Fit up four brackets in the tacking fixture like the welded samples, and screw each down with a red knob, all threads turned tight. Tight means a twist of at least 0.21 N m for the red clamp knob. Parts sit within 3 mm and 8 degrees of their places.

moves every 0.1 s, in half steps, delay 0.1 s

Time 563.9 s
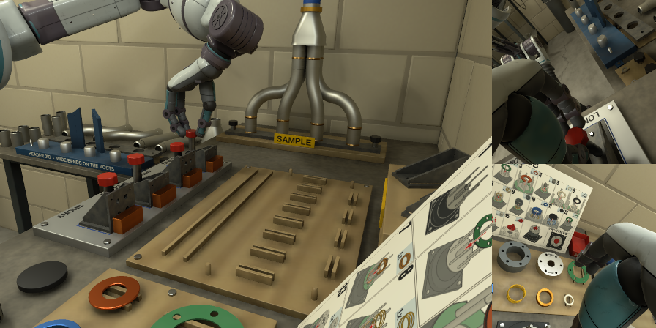C519 R412494304500600500570499429119t521486652i530630654m506630655e304490269 L468550453500600498589499455019t523463652i534423654m509424654e435466527

L500500500503566497500
hold
hold
Lt499479494i499510497m500510496
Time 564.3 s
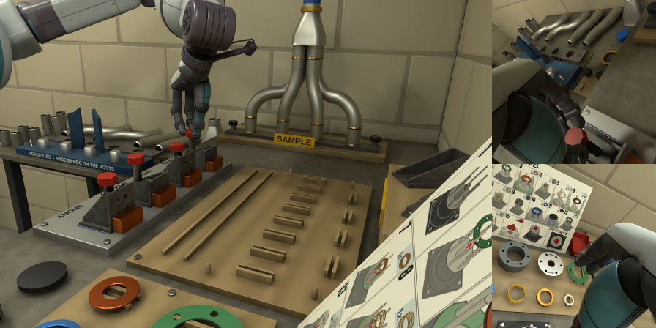C519 R412494305500600500570499429119t521486652i530630654m506630655e304490269 L468550453499600499557499418019t522463652i533423654m508424654e435464523

L498498500t500490498i499505499m500505498
L498494500501498498500t501500500i499500500m500501500
L500490500501484498500t500501500i500499500m500499500
L500486500502466500500
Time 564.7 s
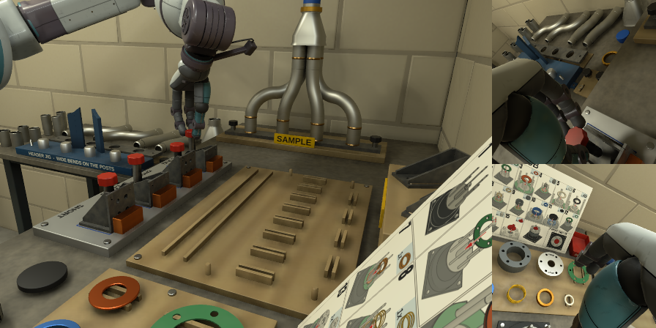C519 R412494305500600500570499429119t521486652i530630654m506630655e304490269 L468550453499600499558500418021t522465653i534422654m508424655e435464523

L500488500502436500500t500500499i500499499m500499499
L500494502502408500500t500501500i500499500m500499500
L503500503500394500500t500505500i500494500m500494500
L503500503500390500500t499506500i500493500m500491500
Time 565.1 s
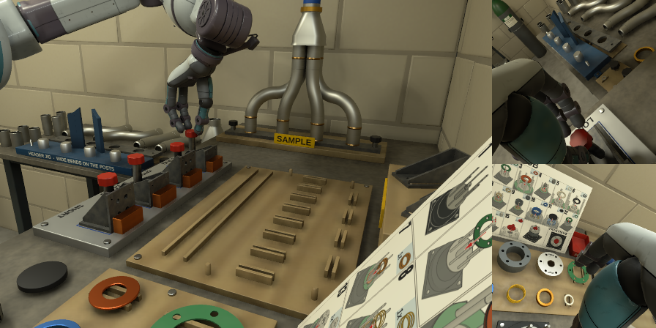C519 R412494304500600500570499429119t521486652i530630654m506630655e304490269 L467548453500600500586500448024t522466652i534421654m508422654e435464525

L500500502500390500500t499504500
L499500502500390500500i500497500
L499500502498390500500
L500502502498390500500e442520597
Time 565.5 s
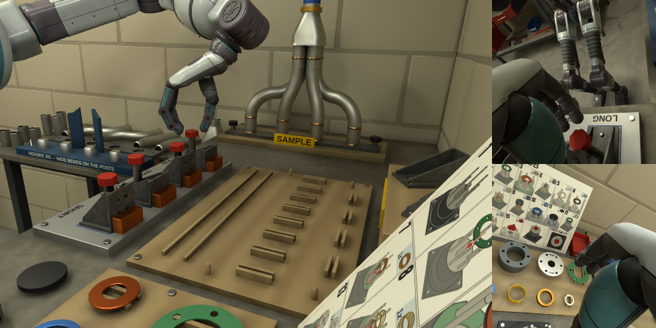C519 R412494305500600500571499429119t521486652i530630654m506630655e304490269 L468548453500600500597499522037t521471653i534414654m508414654e429468538

L501500504498390499500m501500500
L499500502500392498500
L499500502498396499500
L498500500498402499500
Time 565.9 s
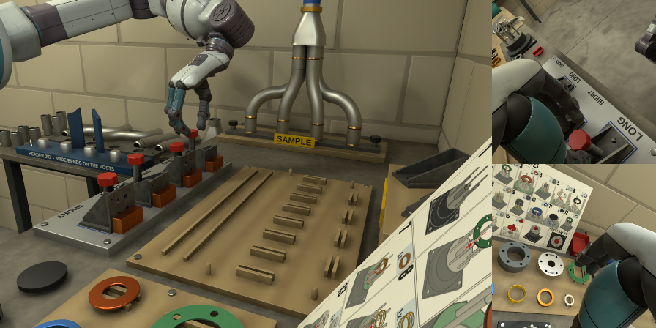C519 R412494305500600500571500429119t521486652i530630654m506630655e304490269 L468548454500600501554499584037t521471653i534413654m509413654e417472557

L498500500498410499500
L498500499500418498500e445500548
L500500498500424498500
L500500498500430498500
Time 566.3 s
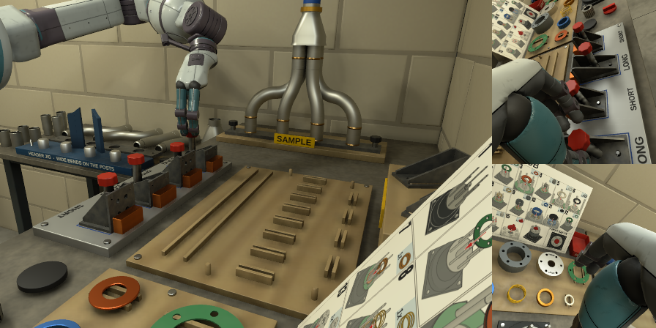C519 R412494305500600500571499429119t521486652i530630654m506630655e304490269 L468548454500600500493500600037t521471653i534413654m509413654e405475570

L498500499500436498500
L498500500500440498500e468406479
L498500500500442498500
L498500500501444498500
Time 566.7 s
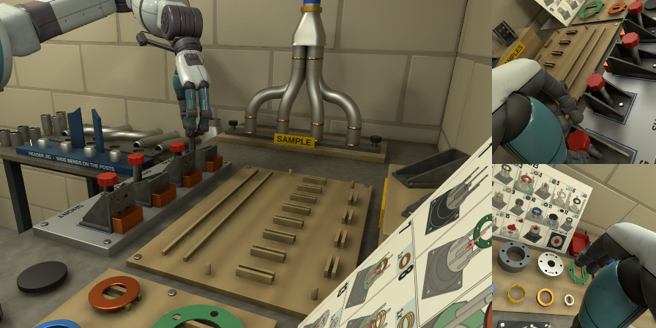C519 R412494305500600500570499429119t521486652i530630654m506630655e304490269 L468548453499600499449500586037t521471653i534413654m509413654e399463570

L498500499501448498500e488420456
L498500499501450498500e503486487
L500502502501448498500e517538512
L503502503502434500500e534562515
